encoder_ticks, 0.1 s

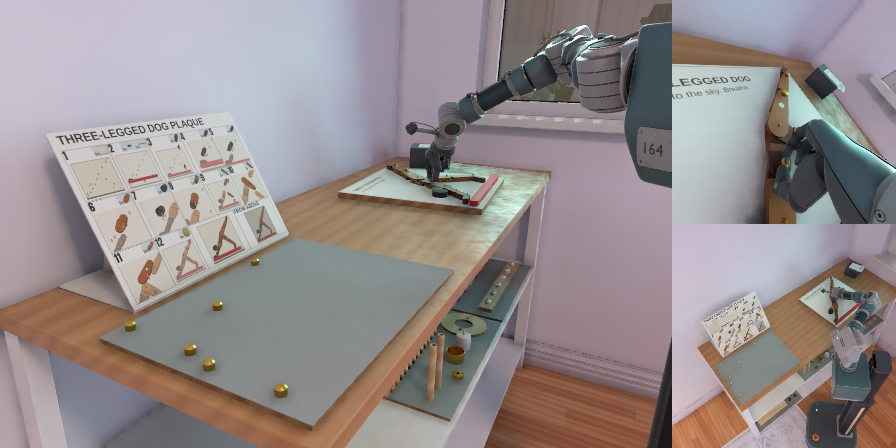R joints 73 123 -108 82 60 -46 86, 56 -800 33, 1 -1 -100, -23 -97 1, 4, tips 17 33 106, 19 58 108, 7 45 64, -10 42 57, -22 41 52. Torso joints 649. Base. Camera 702 527 368, -24 -92 -31, -97 26 0
2874,3443,816,2979,2729,1526,3021,4,17,33,106,19,58,108,7,45,64,-10,42,57,-22,41,52,649,0,0,2048

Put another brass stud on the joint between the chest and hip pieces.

2874,3442,815,2977,2731,1526,3021,4,17,32,106,19,59,108,7,45,64,-11,42,57,-21,41,52,649,0,0,2048
